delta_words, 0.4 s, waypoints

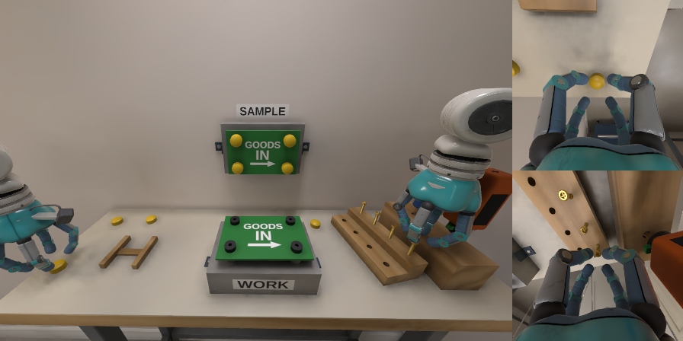R 309 244 242, 1 100 -1, 49 -1 -87, 23, tips 0 -18 124, 18 0 123, 0 18 123, -18 0 123. L -426 308 242, 0 100 1, 70 0 -71, 40, tips 0 27 123, 27 0 123, 0 -27 123, -27 0 123. Base. Head 0 25. Camera 346, 0 42 91, 100 0 0

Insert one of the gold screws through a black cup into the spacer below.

R right 1 down 25 near 1 close 12t500506500i493500500m500495500r505500500 L right 0 close 1t500500501i500500500m500501500r500500500 B500500500 E500500
